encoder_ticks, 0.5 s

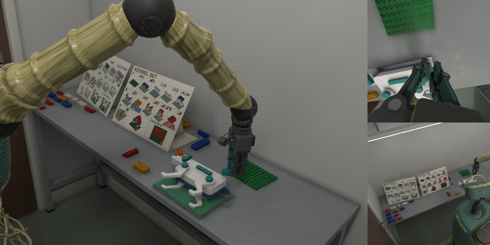R joints 150 47 -17 94 -40 -45 29, 622 -704 113, -1 1 -100, -65 -76 0, 18. Torso joints 633. Base. Camera -350 -1141 781, 75 51 -43, 58 -82 3
3752,2580,1856,3120,1594,1531,2375,18,633,0,0,2048

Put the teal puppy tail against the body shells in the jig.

3706,2601,1867,3094,1588,1556,2361,11,634,0,0,2048
